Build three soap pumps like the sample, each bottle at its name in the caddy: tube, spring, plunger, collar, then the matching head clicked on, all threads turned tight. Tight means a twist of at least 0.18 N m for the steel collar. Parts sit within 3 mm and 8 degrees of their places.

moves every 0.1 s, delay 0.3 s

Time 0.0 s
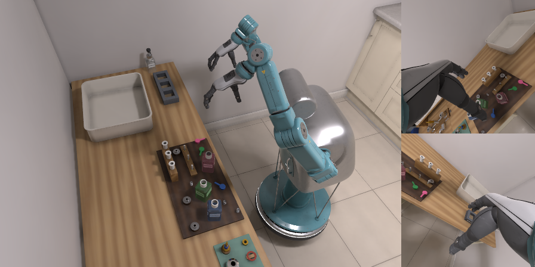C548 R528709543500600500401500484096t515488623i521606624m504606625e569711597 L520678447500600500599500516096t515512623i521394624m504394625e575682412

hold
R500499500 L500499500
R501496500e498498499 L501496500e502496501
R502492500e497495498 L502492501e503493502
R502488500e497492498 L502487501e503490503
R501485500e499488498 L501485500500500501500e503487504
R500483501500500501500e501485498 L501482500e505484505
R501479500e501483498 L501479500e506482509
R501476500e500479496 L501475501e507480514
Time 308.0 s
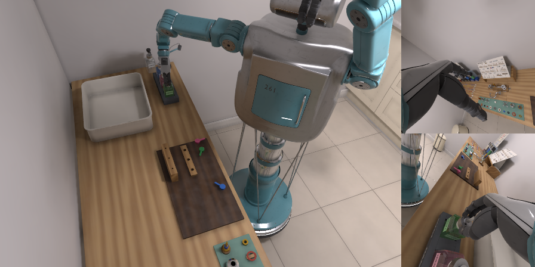C548 R456753572500600500498500400025t514527624i525566625m507568625e469657549 L553566389491598484547519586096t515512623i521394624m504394625e607584429

R500500500500504500500
Rt509538483m498481492
hold
hold
R500500500500502500500
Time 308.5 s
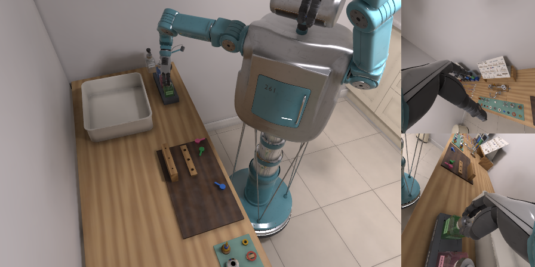C548 R456753572500600500485500401025t512527624i525566625m508569625e469656549 L553566389491598484547519586096t515512623i521394624m504394625e607584429

R500500500500505500500
R500500500500506500500
R500500500500506500500
R500500500500506500500
R500500500500505500500
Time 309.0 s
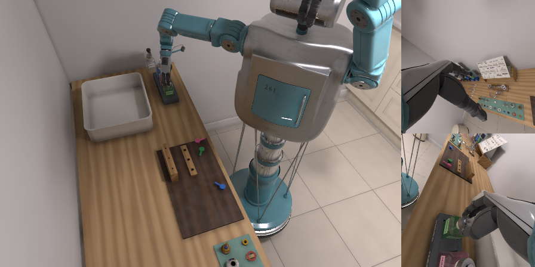C548 R456753572500600500482500402025t513527624i525566625m507569625e469656549 L553566389491598484547519586096t515512623i521394624m504394625e607584429

R500500500500504500500t510538483
hold
hold
R500500500500503500500
R500500500500506500500
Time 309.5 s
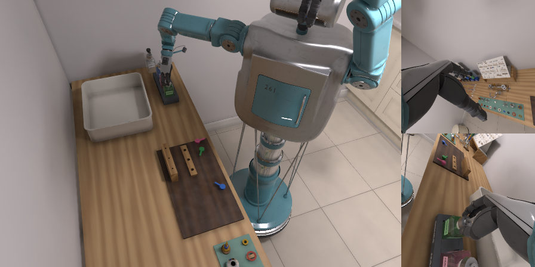C548 R456753572500600500473500404025t513527624i525566625m507569625e469655549 L553566389491598484547519586096t515512623i521394624m504394625e607584429

R500500500500505500500t511539483
hold
hold
R500500500500504500500t512539482
R500500500500507500500
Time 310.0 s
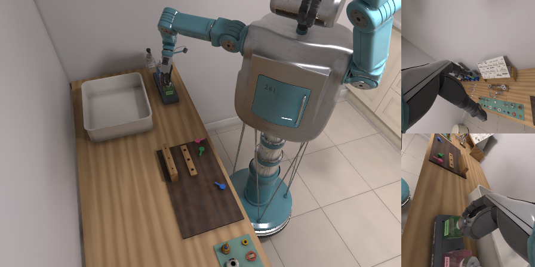C548 R456753572500600500468500405025t513527624i525566625m507569625e469655548 L553566389491598484547519586096t515512623i521394624m504394625e607584429

R500500500500506500500
hold
hold
R499500500500503500500
R499500500500505500500
